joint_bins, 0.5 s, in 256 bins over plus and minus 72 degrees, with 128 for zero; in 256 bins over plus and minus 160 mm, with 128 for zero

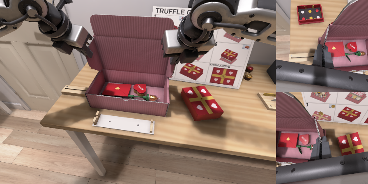R joints 97 28 -84 108 -113 84 65, 499 -42 980, 55 12 -82, 25 -97 3, 3. L joints 83 63 -67 117 -108 81 38, 497 246 979, 56 -10 -82, -23 -97 -4, 3. Torso joints 323. Base. Head 9 45. Camera 121 13 1199, 70 11 -70, 16 -99 0

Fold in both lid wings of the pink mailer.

126 118 123 136 113 142 170 12 123 126 125 145 107 137 172 12 128 128 128 128 128 128
